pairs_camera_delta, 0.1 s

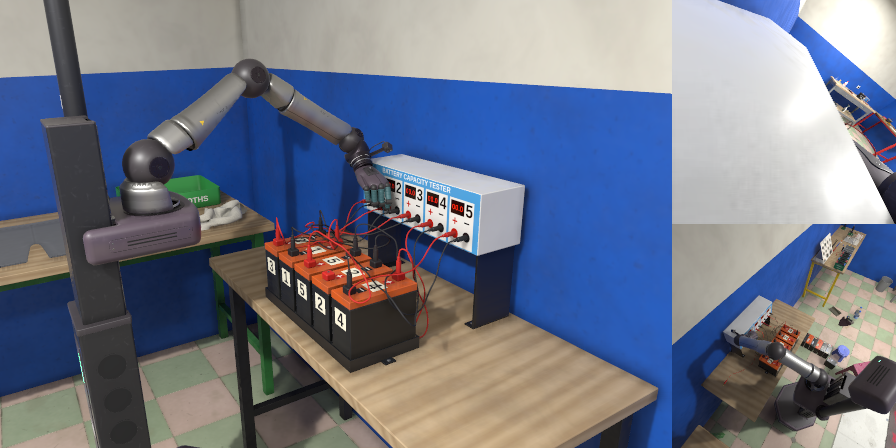R 133 -34 1541, 16 97 20, 37 13 -92, 0, tips 14 36 105, 19 55 108, 6 45 63, -10 43 56, -22 42 51. Base. Camera 1502, -2 -95 -32

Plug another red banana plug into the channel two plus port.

position x=+6 y=-3 z=+5 rotation rx=+0.3 ry=-0.1 rz=-0.3 grip=+1 thumb thumb_x=+7 thumb_y=+22 thumb_z=-15 index index_x=+6 index_y=-23 index_z=-19 middle middle_x=+0 middle_y=-1 middle_z=+1 ring ring_x=+0 ring_y=+0 ring_z=+0 little little_x=+0 little_y=+0 little_z=+0
